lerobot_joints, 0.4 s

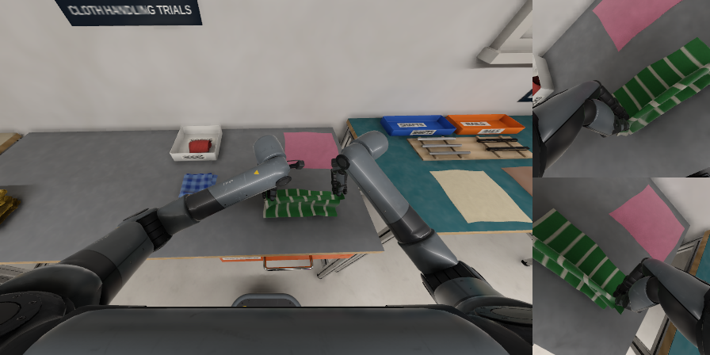R joints 14 38 -17 112 38 -102 27, 486 -264 911, -48 -4 -88, 88 6 -48, 0, tips 15 43 123, 24 52 125, 6 56 126, -13 47 121. L joints 40 21 -54 104 37 -102 72, 473 -23 909, -47 -2 -88, -88 -5 47, 0, tips 16 -38 124, 24 -52 125, 6 -52 125, -13 -48 121. Torso joints 713. Base. Head 0 52. Camera 126 0 1460, 62 0 -79, 0 -100 0
{"right_j1.pos": 13.9, "right_j2.pos": 37.8, "right_j3.pos": -17.4, "right_j4.pos": 112.5, "right_j5.pos": 38.4, "right_j6.pos": -101.8, "right_j7.pos": 27.2, "right_grip.pos": 0, "right_thumb_x.pos": 14.9, "right_thumb_y.pos": 43.1, "right_thumb_z.pos": 123.2, "right_index_x.pos": 23.9, "right_index_y.pos": 51.6, "right_index_z.pos": 125.3, "right_middle_x.pos": 5.6, "right_middle_y.pos": 55.7, "right_middle_z.pos": 126.3, "right_ring_x.pos": -12.6, "right_ring_y.pos": 47.2, "right_ring_z.pos": 121.1, "left_j1.pos": 39.8, "left_j2.pos": 21.0, "left_j3.pos": -54.1, "left_j4.pos": 103.7, "left_j5.pos": 37.0, "left_j6.pos": -101.8, "left_j7.pos": 71.8, "left_grip.pos": 0, "left_thumb_x.pos": 16.3, "left_thumb_y.pos": -37.8, "left_thumb_z.pos": 124.4, "left_index_x.pos": 23.9, "left_index_y.pos": -52.1, "left_index_z.pos": 125.4, "left_middle_x.pos": 5.6, "left_middle_y.pos": -52.4, "left_middle_z.pos": 125.3, "left_ring_x.pos": -12.6, "left_ring_y.pos": -47.7, "left_ring_z.pos": 121.2, "t1.pos": 712.7, "forward.pos": 0.0, "left.pos": 0.0, "turn_left.pos": 0.0, "pan.pos": -0.1, "tilt.pos": 52.0}

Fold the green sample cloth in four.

{"right_j1.pos": 2.5, "right_j2.pos": 39.2, "right_j3.pos": -14.7, "right_j4.pos": 125.3, "right_j5.pos": 34.4, "right_j6.pos": -99.1, "right_j7.pos": 29.5, "right_grip.pos": 0, "right_thumb_x.pos": 22.3, "right_thumb_y.pos": 78.6, "right_thumb_z.pos": 103.6, "right_index_x.pos": 21.7, "right_index_y.pos": 28.1, "right_index_z.pos": 113.8, "right_middle_x.pos": 5.6, "right_middle_y.pos": 41.4, "right_middle_z.pos": 118.9, "right_ring_x.pos": -12.1, "right_ring_y.pos": 47.2, "right_ring_z.pos": 121.1, "left_j1.pos": 36.0, "left_j2.pos": 23.7, "left_j3.pos": -58.3, "left_j4.pos": 112.7, "left_j5.pos": 29.6, "left_j6.pos": -102.1, "left_j7.pos": 75.6, "left_grip.pos": 0, "left_thumb_x.pos": 19.5, "left_thumb_y.pos": -60.4, "left_thumb_z.pos": 115.5, "left_index_x.pos": 22.9, "left_index_y.pos": -38.3, "left_index_z.pos": 120.5, "left_middle_x.pos": 5.6, "left_middle_y.pos": -45.5, "left_middle_z.pos": 122.0, "left_ring_x.pos": -12.2, "left_ring_y.pos": -47.7, "left_ring_z.pos": 121.2, "t1.pos": 712.8, "forward.pos": 0.0, "left.pos": 0.0, "turn_left.pos": 0.0, "pan.pos": 0.0, "tilt.pos": 52.0}
